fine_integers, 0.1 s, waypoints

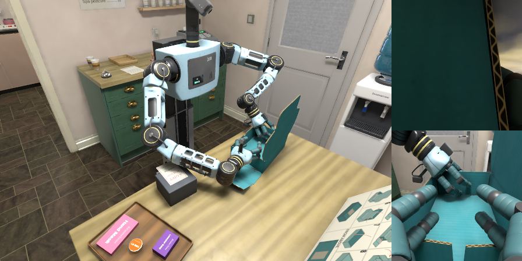R 463 -65 96, -13 99 -3, 99 14 1, 43, tips 18 -30 131, 19 29 131, -19 31 132, -19 -30 131. L 456 135 31, 69 11 -72, -15 99 1, 9, tips 18 15 130, 19 -10 128, -19 -10 129, -19 13 129. Base. Camera 812 -763 663, -58 60 -55, 72 70 -1
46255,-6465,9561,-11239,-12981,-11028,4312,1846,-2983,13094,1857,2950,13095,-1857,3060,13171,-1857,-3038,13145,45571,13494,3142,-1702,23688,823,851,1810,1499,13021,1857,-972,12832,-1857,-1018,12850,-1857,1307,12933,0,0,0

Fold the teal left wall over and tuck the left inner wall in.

46177,-6442,9065,-11233,-12847,-10964,4391,1847,-2992,13136,1857,3050,13073,-1857,2956,13069,-1857,-3394,13030,45740,13553,2034,-1604,23426,681,0,1853,1072,12864,1857,-863,12777,-1857,-640,12674,-1857,720,12731,24,78,6
